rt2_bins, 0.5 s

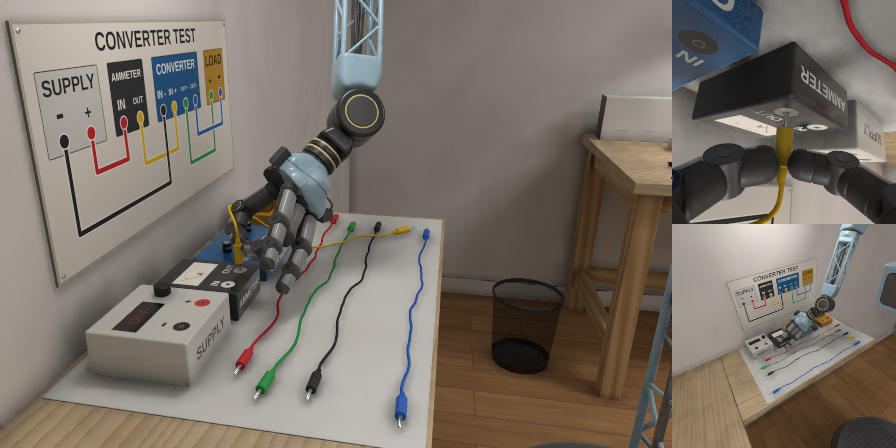R 669 216 82, 48 62 -62, -80 59 -3, 5, tips 0 -15 159, 30 95 177, 0 13 161, -30 108 170. Camera 333 932 408, 24 -91 -35, -97 -26 0

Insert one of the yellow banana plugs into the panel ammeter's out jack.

0 128 128 122 128 128 128 255 128 128 128 128 128 128 128 128 128 128 128 128
